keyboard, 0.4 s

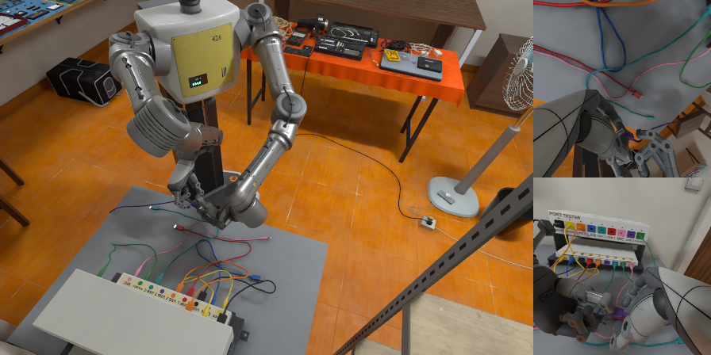R -211 818 579, 31 90 -31, -59 -7 -80, 13, tips 16 30 122, 18 73 123, 7 47 75, -11 44 66. L -197 817 576, -84 -3 54, 4 -100 2, 0, tips 18 -42 122, 20 -62 123, 7 -48 68, -11 -46 61. Base. Camera 923, 3 76 65, 100 -4 0

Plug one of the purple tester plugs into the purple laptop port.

R> a2 r3 w1 middle 0 1 3 ring 0 0 4 L> r1 k2
